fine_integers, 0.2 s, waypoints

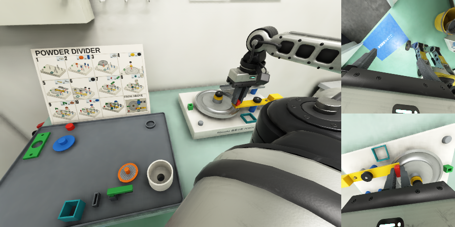R 193 -540 117, 0 0 -100, 61 79 0, 13. L 215 440 197, 0 0 -100, 0 -100 0, 110. Base. Head -47 42. Camera 97 -61 422, 51 -55 -67, -73 -68 0
19257,-54000,11727,-10067,-29735,39,1284,21521,43993,19748,-31399,-4,-9,11000,0,0,0,-8227,7320

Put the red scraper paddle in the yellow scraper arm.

19256,-54001,11227,-10070,-29739,32,42,21498,43985,19752,-31399,-3,-9,11000,-1,-1,3,-8227,7320
